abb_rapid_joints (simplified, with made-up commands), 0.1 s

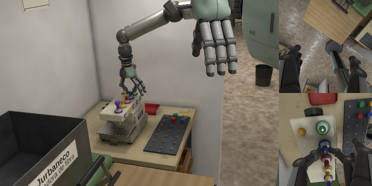R joints 84 55 -114 49 -67 16 -63, 535 -588 216, -4 2 -100, -87 48 4, 12, tips 0 -16 144, 23 78 145, 0 13 147, -23 78 145. L joints -17 139 39 113 -79 47 -127, 442 300 624, 0 0 -100, 0 -100 0, 126, tips 0 76 145, 23 -74 147, 0 -74 147, -23 -74 147. Torso joints 924. Base. Camera 678 895 803, -12 -92 -37, -99 16 -7
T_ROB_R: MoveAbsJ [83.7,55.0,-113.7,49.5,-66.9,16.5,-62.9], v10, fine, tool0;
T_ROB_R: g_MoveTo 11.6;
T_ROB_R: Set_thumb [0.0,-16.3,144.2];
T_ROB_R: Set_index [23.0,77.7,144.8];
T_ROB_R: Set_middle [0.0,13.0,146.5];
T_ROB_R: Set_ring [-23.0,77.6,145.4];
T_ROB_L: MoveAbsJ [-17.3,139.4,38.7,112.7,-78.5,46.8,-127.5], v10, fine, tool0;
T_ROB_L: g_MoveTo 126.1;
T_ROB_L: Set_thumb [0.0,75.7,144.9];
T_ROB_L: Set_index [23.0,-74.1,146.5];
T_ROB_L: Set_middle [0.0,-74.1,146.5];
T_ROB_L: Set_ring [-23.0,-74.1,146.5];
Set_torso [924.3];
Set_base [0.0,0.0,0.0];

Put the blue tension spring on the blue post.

T_ROB_R: MoveAbsJ [83.3,55.0,-113.7,49.4,-66.6,16.4,-62.9], v20, fine, tool0;
T_ROB_R: g_MoveTo 12.6;
T_ROB_R: Set_thumb [0.0,-17.2,144.2];
T_ROB_R: Set_index [23.0,77.3,145.0];
T_ROB_R: Set_middle [0.0,13.1,146.0];
T_ROB_R: Set_ring [-23.0,77.7,145.3];
